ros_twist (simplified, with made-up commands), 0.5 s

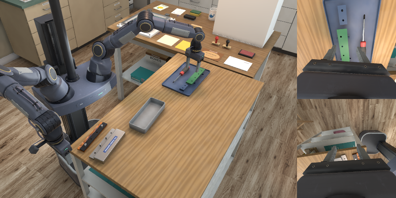R 527 -373 112, -2 6 -100, -99 -10 2, 65. L 493 557 100, 1 -5 -100, -100 0 -1, 65. Camera 1221 -571 996, -53 53 -66, 71 71 1

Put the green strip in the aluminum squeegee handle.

right_twist: {linear: {x: 0.008, y: -0.017, z: 0.000}, angular: {x: -0.08, y: -0.05, z: 0.39}}
right_gripper: {position: 0.046}
left_twist: {linear: {x: 0.007, y: 0.058, z: -0.035}, angular: {x: 0.08, y: 0.03, z: 0.31}}
left_gripper: {position: 0.065}
